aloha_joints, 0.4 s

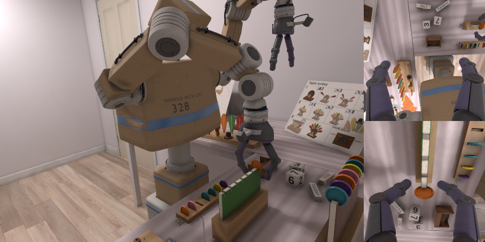R joints 123 0 -125 87 -56 33 -2, 419 -96 112, 0 0 -100, -100 0 0, 49, tips 0 -33 146, 0 33 147. L joints 161 -4 -142 72 -79 80 -133, 371 173 384, 0 0 -100, 0 -100 0, 126, tips 0 75 146, 0 -74 147. Torso joints 436. Base. Camera 718 -642 424, -71 66 -25, 70 71 -8
[2.812, -0.072, -2.484, 1.264, -1.387, 1.398, -2.313, 1.00, 0.000, 0.075, 0.146, 0.000, -0.074, 0.147, 2.153, -0.005, -2.183, 1.520, -0.981, 0.568, -0.043, 0.39, 0.000, -0.033, 0.146, 0.000, 0.033, 0.147, 0.436, 0.000, 0.000, 0.000]

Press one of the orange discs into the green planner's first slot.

[2.813, -0.071, -2.483, 1.265, -1.388, 1.398, -2.313, 1.00, 0.000, 0.075, 0.146, 0.000, -0.074, 0.147, 2.025, -0.017, -2.217, 1.512, -0.937, 0.443, -0.031, 0.39, 0.000, -0.033, 0.146, 0.000, 0.033, 0.147, 0.436, 0.000, 0.000, 0.000]
